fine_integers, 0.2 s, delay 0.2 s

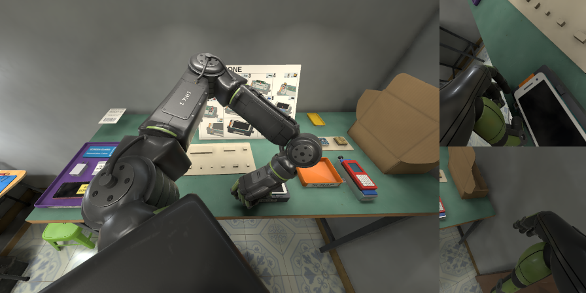R 421 -255 419, 0 0 -100, 100 0 0, 96, tips 15 -12 123, 21 106 124, 4 106 125, -13 107 122, -28 104 102. L 277 170 34, -1 -18 -98, 79 -61 10, 25, tips 17 -19 106, 17 -75 108, 7 -43 74, -10 -41 65, -21 -39 59. Base. Head 52 46. Camera 71 63 482, 43 55 -72, 79 -62 0
42098,-25497,41912,-22194,-22193,8,9600,1495,-1203,12307,2111,10564,12424,395,10633,12532,-1254,10668,12163,-2815,10436,10223,27743,16972,3387,26810,13029,-1309,2493,1663,-1903,10640,1688,-7481,10780,659,-4310,7394,-1017,-4116,6481,-2139,-3858,5925,0,0,0,9056,8030

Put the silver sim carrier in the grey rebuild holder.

42101,-25531,41906,-22185,-22183,7,9600,1492,-1200,12307,2112,10562,12425,393,10631,12533,-1256,10666,12164,-2816,10434,10224,28412,15254,3863,28247,13090,661,2550,1707,-1857,10638,1684,-7492,10780,660,-4378,7330,-1018,-4026,6570,-2148,-3875,5900,2,-5,-3,9054,8030
